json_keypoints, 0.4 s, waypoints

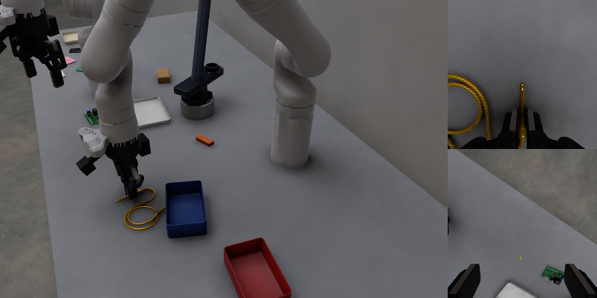R 374 -129 1036, 0 0 -100, 0 -100 0, 85. L 382 94 825, 0 0 -100, -38 -93 0, 7. Camera 845 650 1430, -68 -45 -59, -55 84 -1
{"right": {"points": [374.4, -128.7, 1156.0, 374.4, -76.1, 1036.0, 374.5, -181.4, 1036.0]}, "left": {"points": [381.8, 94.5, 945.2, 376.7, 81.8, 825.2, 387.0, 107.1, 825.2]}}

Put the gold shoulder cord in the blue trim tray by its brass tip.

{"right": {"points": [374.5, -128.8, 1156.0, 374.4, -76.1, 1036.0, 374.5, -181.5, 1036.0]}, "left": {"points": [404.9, 120.6, 1092.6, 402.8, 110.7, 972.6, 406.7, 130.8, 972.6]}}
